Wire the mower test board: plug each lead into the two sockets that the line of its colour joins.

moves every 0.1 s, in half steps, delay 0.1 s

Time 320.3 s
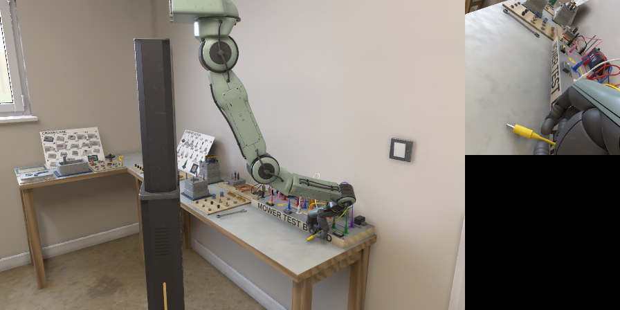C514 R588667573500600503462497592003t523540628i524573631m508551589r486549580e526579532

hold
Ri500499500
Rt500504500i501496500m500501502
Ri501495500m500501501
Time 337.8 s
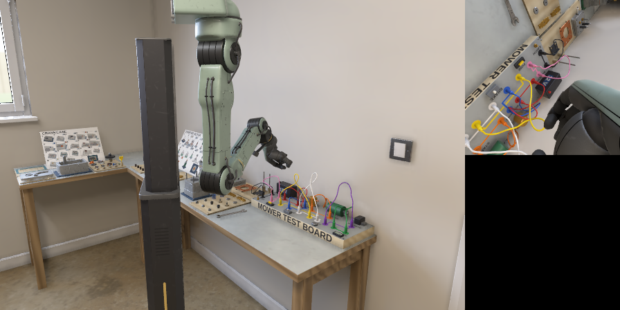C514 R561601610581558493479541589020t523529629i522584630m508553590r486548580e486587521

hold
hold
R501502502
R501502502
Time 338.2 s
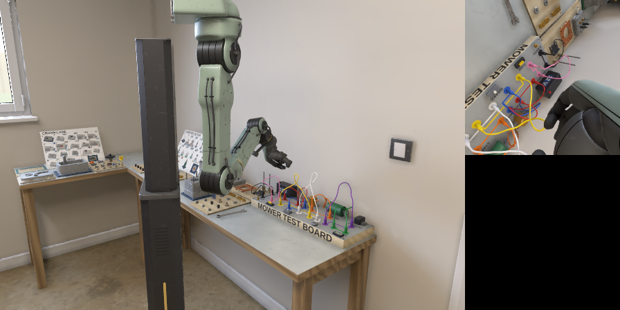C514 R561602610581558493479541589020t523529629i522584630m508553590r486548580e486587521

hold
hold
hold
hold
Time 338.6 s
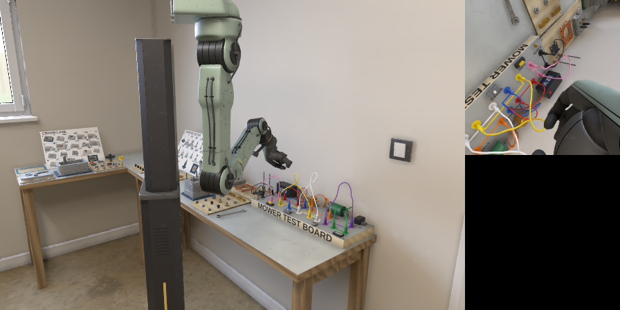C514 R561602610581558493479541589020t523529629i522584630m508553590r486548580e486587521

hold
hold
hold
hold
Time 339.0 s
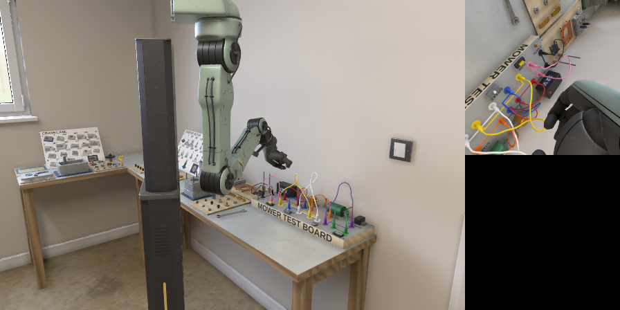C514 R561602610581558493479541589020t523529629i522584630m508553590r486548580e486587521

done
